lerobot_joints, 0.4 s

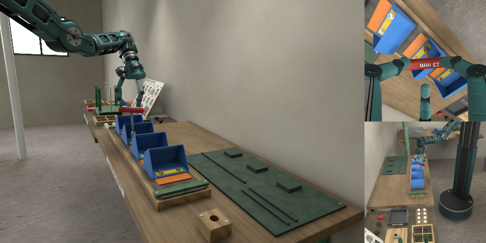R joints 8 52 47 -40 -112 -78, 593 -144 1071, 1 0 -100, 52 85 0, 59, tips 0 -38 153, 33 19 153, -33 19 153. Torso joints 841. Base. Camera -218 -620 1242, 92 30 -26, 32 -95 4
{"j1.pos": 8.4, "j2.pos": 52.0, "j3.pos": 47.5, "j4.pos": -39.8, "j5.pos": -111.5, "j6.pos": -78.0, "grip.pos": 40, "thumb_x.pos": 0.0, "thumb_y.pos": -38.0, "thumb_z.pos": 152.7, "index_x.pos": 32.8, "index_y.pos": 18.9, "index_z.pos": 152.6, "middle_x.pos": -32.6, "middle_y.pos": 18.8, "middle_z.pos": 152.6, "t1.pos": 841.4, "forward.pos": 0.0, "left.pos": 0.0, "turn_left.pos": 0.0}

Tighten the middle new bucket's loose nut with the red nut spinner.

{"j1.pos": 7.9, "j2.pos": 48.3, "j3.pos": 51.6, "j4.pos": -40.2, "j5.pos": -110.0, "j6.pos": -81.1, "grip.pos": 26, "thumb_x.pos": 0.0, "thumb_y.pos": -26.3, "thumb_z.pos": 152.8, "index_x.pos": 22.7, "index_y.pos": 13.4, "index_z.pos": 152.8, "middle_x.pos": -22.5, "middle_y.pos": 13.3, "middle_z.pos": 152.8, "t1.pos": 841.4, "forward.pos": -0.1, "left.pos": 0.0, "turn_left.pos": 0.0}
